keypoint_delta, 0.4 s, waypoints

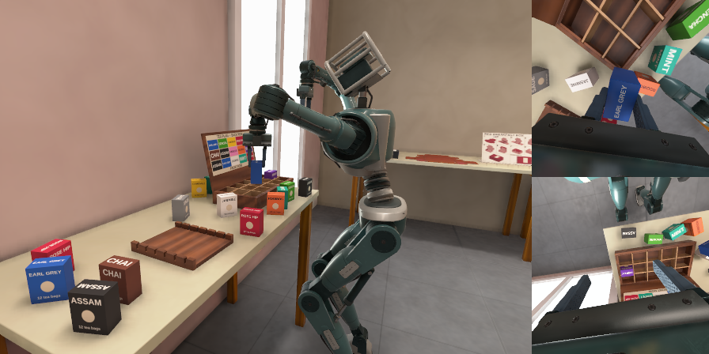R 191 5 1462, 0 100 0, -36 0 -93, 110. L -32 207 1148, -1 100 -1, 100 1 0, 43. Base. Camera 405, 0 22 98, 100 -2 0

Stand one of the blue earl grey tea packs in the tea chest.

R500500500500500500500499500 L514518631490499476511500526 B500500500
